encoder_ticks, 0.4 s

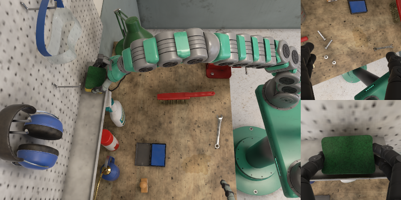R joints 23 15 -15 1 7 25 109, 891 -194 1301, 78 -12 -62, -15 -99 0, 79, tips 0 -52 145, 12 43 147, -12 44 147. L joints 6 1 17 21 -5 27 56, 524 271 1163, 27 -44 -85, -44 -85 30, 126, tips 0 75 145, 12 -74 147, -12 -74 147. Camera 669 245 2079, 4 -39 -92, -99 9 -8
2312,2217,1879,2064,2130,2329,3285,79,0,-52,145,12,43,147,-12,44,147,2112,2057,2244,2289,1988,2351,2687,126,0,75,145,12,-74,147,-12,-74,147

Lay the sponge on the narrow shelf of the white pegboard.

2314,2215,1876,2073,2135,2318,3284,64,0,-47,146,12,41,147,-12,40,147,2111,2057,2244,2289,1988,2351,2687,126,0,75,145,12,-74,147,-12,-74,147
